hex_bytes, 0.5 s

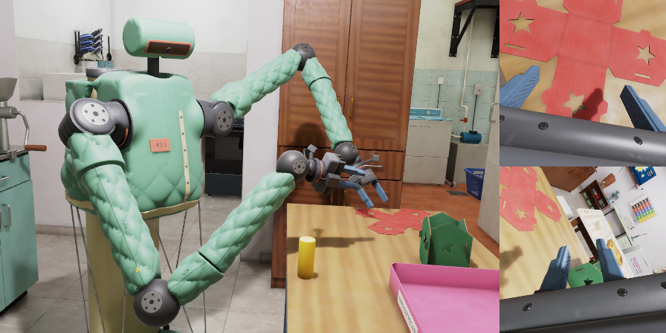R 319 295 1295, 93 21 30, 30 -90 -30, 36. L 476 445 1607, 51 74 -43, -65 0 -76, 110. Camera 496, 1 20 98, 100 -3 0

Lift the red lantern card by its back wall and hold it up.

8008017FE800800800AC772580297D800800800000
